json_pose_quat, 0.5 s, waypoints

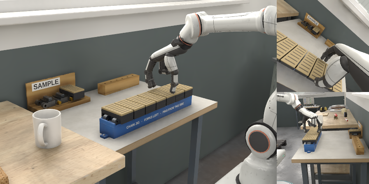R 520 -24 120, 0 0 -100, 100 0 0, 83, tips 21 13 177, 34 117 178, 9 118 178, -14 57 94, -30 55 84. Base. Camera -295 1049 538, 63 -71 -32, -75 -66 2
{"arm": {"position": [0.520, -0.024, 0.120], "rotation": [0.001, 0.708, 0.706, 0.000], "gripper": 0.083, "thumb": [0.021, 0.013, 0.177], "index": [0.034, 0.117, 0.178], "middle": [0.009, 0.118, 0.178], "ring": [-0.014, 0.057, 0.094], "little": [-0.030, 0.055, 0.084]}, "base": [0.000, 0.000, 0.000]}

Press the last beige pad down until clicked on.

{"arm": {"position": [0.520, -0.023, 0.117], "rotation": [-0.003, 0.708, 0.706, -0.003], "gripper": 0.055, "thumb": [0.022, 0.032, 0.176], "index": [0.033, 0.102, 0.178], "middle": [0.009, 0.104, 0.177], "ring": [-0.014, 0.058, 0.091], "little": [-0.030, 0.056, 0.081]}, "base": [0.001, 0.000, -0.001]}
